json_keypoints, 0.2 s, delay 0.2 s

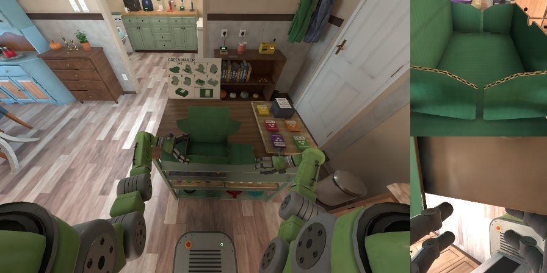R 474 -305 868, 16 70 -70, -3 -70 -71, 54, tips 18 -34 146, 18 36 146, -18 36 147, -18 -36 146. L 560 85 929, -3 -95 -31, -100 3 0, 126, tips 18 81 140, 18 -78 141, -18 -79 142, -18 82 140. Base. Head 0 50. Camera 111 -1 1579, 64 0 -77, 0 -100 0
{"right": {"points": [454.5, -388.6, 951.9, 475.2, -278.8, 894.6, 473.1, -330.9, 841.9], "thumb": [18.4, -34.0, 146.0], "index": [18.4, 36.1, 146.4], "middle": [-18.4, 36.4, 146.5], "ring": [-18.4, -35.9, 146.3]}, "left": {"points": [563.8, 198.6, 966.7, 487.4, 86.9, 929.0, 633.5, 82.5, 929.5], "thumb": [18.4, 80.9, 140.2], "index": [18.4, -77.6, 141.4], "middle": [-18.4, -78.6, 141.6], "ring": [-18.4, 82.0, 140.1]}, "base": [0.0, 0.0, 0.000], "head": [0.001, 0.874]}

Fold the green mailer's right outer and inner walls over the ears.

{"right": {"points": [455.6, -359.8, 1004.4, 475.9, -248.7, 948.3, 474.2, -303.7, 893.0], "thumb": [18.4, -38.3, 147.2], "index": [18.4, 36.2, 146.3], "middle": [-18.4, 36.2, 146.5], "ring": [-18.4, -36.2, 146.3]}, "left": {"points": [563.2, 198.6, 966.4, 486.9, 86.8, 928.5, 633.0, 82.4, 929.3], "thumb": [18.4, 52.2, 147.7], "index": [18.4, -28.2, 147.9], "middle": [-18.4, -27.6, 147.5], "ring": [-18.4, 23.6, 147.0]}, "base": [0.1, 0.0, 0.000], "head": [0.003, 0.874]}
